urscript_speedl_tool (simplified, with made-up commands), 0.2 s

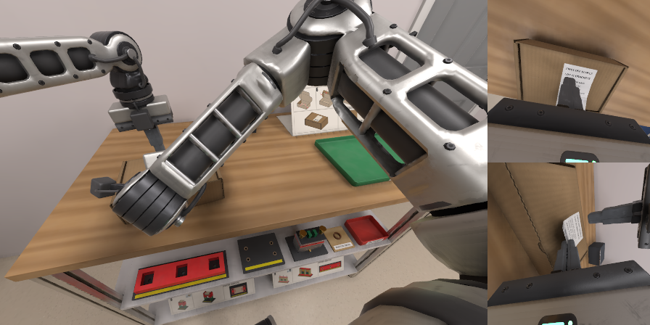R -162 280 295, -26 54 80, -18 -84 51, 0. L -213 258 362, 5 100 2, 95 -5 32, 0. Base. Head -22 40. Camera 1233, 0 64 77, 100 0 0

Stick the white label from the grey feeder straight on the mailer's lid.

right: speedl(in_tool([0.004, -0.022, 0.010, 0.00, 0.00, 0.00]), a=5)
right: rq_move(255)
left: speedl(in_tool([0.021, 0.080, 0.066, 0.19, 0.00, 0.00]), a=5)
left: rq_move(255)
set_base([0.000, 0.000, 0.00])
set_head([0.00, 0.00])
